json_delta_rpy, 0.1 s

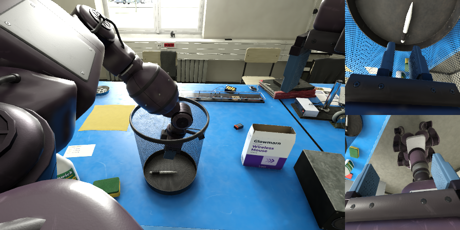R 452 85 528, 0 0 -100, 0 -100 0, 94. L 492 454 116, -18 16 -97, -66 -76 0, 27. Camera 160 66 639, 55 61 -57, 74 -67 0

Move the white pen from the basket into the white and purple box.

{"left": {"position": {"x": -1.7, "y": 2.9, "z": -17.7}, "rotation": {"roll": 0.7, "pitch": 1.0, "yaw": 0.5}}}
